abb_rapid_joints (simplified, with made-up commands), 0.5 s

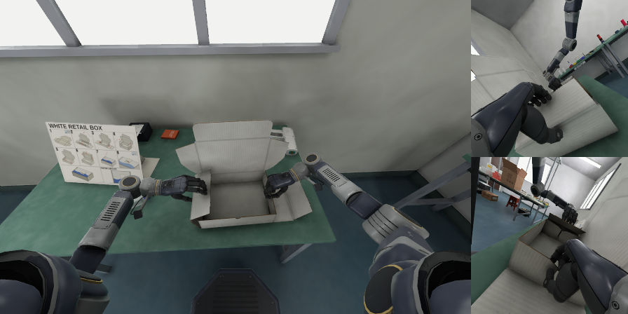R joints 45 54 -86 52 118 -87 -95, 437 -149 812, -27 34 -90, -10 92 38, 0, tips 16 38 104, 19 53 109, 6 45 62, -10 43 56, -21 42 50. L joints 76 38 -83 77 116 -82 -94, 417 155 871, 8 -65 -76, -9 75 -65, 66, tips 15 -6 124, 21 -88 125, 4 -87 125, -13 -87 122, -27 -88 110. Torso joints 589. Base. Head 0 48. Camera 108 1 1449, 67 0 -74, 0 -100 0
T_ROB_R: MoveAbsJ [44.7,54.5,-85.6,52.4,118.4,-87.4,-94.7], v10, fine, tool0;
T_ROB_R: g_MoveTo 0.0;
T_ROB_R: Set_thumb [16.4,37.9,104.1];
T_ROB_R: Set_index [19.1,52.6,109.5];
T_ROB_R: Set_middle [6.5,45.1,62.4];
T_ROB_R: Set_ring [-9.7,43.1,56.1];
T_ROB_R: Set_little [-21.1,41.8,49.8];
T_ROB_L: MoveAbsJ [75.6,37.8,-82.8,76.7,115.9,-81.5,-94.4], v10, fine, tool0;
T_ROB_L: g_MoveTo 66.4;
T_ROB_L: Set_thumb [15.2,-6.0,124.4];
T_ROB_L: Set_index [21.4,-87.6,125.4];
T_ROB_L: Set_middle [4.2,-87.2,125.1];
T_ROB_L: Set_ring [-12.6,-87.4,122.0];
T_ROB_L: Set_little [-27.5,-87.8,109.7];
Set_torso [588.9];
Set_base [0.0,0.0,0.0];
Set_head [0.0,48.1];

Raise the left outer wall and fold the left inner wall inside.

T_ROB_R: MoveAbsJ [42.4,54.4,-85.4,48.6,119.2,-88.9,-95.0], v40, fine, tool0;
T_ROB_R: Set_thumb [19.3,53.8,95.2];
T_ROB_R: Set_index [23.1,33.1,92.9];
T_ROB_R: Set_middle [6.5,45.2,62.4];
T_ROB_R: Set_ring [-10.0,43.2,56.1];
T_ROB_R: Set_little [-21.1,40.8,51.8];
T_ROB_L: MoveAbsJ [71.6,42.0,-88.4,85.7,102.5,-70.5,-81.9], v80, fine, tool0;
T_ROB_L: g_MoveTo 54.8;
T_ROB_L: Set_thumb [14.8,-14.9,124.2];
T_ROB_L: Set_index [21.4,-83.7,125.4];
T_ROB_L: Set_middle [4.2,-84.8,125.1];
T_ROB_L: Set_ring [-12.6,-82.5,122.0];
T_ROB_L: Set_little [-27.4,-83.9,109.3];
Set_torso [588.0];
Set_base [-0.1,0.0,0.0];
